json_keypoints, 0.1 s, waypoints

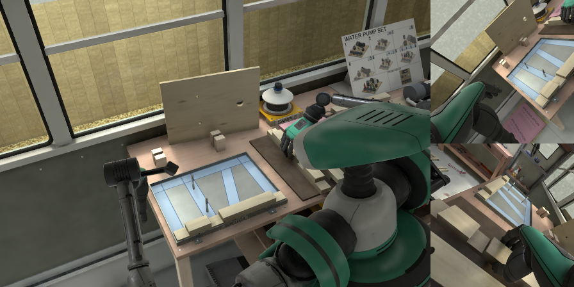R 453 -278 37, 1 2 -100, 27 96 2, 31, tips 17 24 124, 21 71 125, 5 70 125, -12 69 122, -27 69 110. L 467 341 227, 0 1 -100, -85 53 0, 96, tips 15 12 123, 21 -106 124, 4 -106 125, -13 -107 122, -28 -104 102. Base. Camera -221 646 950, 62 -50 -60, -66 -75 -6
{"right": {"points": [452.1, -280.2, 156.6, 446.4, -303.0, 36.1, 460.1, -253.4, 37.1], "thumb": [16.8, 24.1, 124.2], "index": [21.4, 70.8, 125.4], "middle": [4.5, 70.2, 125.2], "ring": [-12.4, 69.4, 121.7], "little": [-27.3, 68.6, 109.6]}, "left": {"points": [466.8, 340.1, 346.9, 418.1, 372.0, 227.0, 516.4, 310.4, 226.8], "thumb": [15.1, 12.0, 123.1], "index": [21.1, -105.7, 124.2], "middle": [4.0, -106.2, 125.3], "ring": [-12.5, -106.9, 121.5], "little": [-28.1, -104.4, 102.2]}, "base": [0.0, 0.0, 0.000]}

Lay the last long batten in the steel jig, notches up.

{"right": {"points": [454.0, -277.2, 187.7, 450.2, -293.1, 67.4, 460.0, -257.3, 68.1], "thumb": [18.1, 59.9, 110.2], "index": [19.8, 48.6, 118.4], "middle": [4.5, 59.2, 121.2], "ring": [-11.8, 63.7, 120.0], "little": [-27.3, 66.8, 109.5]}, "left": {"points": [467.0, 339.9, 346.8, 418.4, 371.8, 226.8, 516.7, 310.2, 226.7]}, "base": [-0.3, -0.4, 0.000]}
